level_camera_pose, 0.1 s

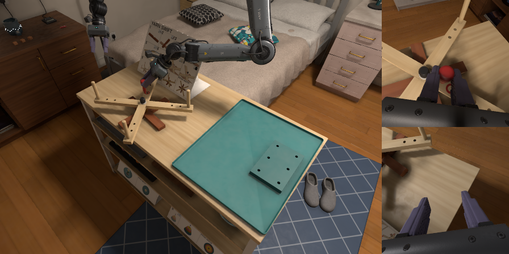R -482 640 1140, -3 79 -61, -100 0 5, 56. L -216 668 898, -71 68 -17, -23 1 97, 24. Base. Camera 825, 0 74 68, 100 0 0
R380660535497579439400500505056 L446667475429568483477501597024 B500500500

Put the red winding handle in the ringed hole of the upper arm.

L443669477429569485479501598000
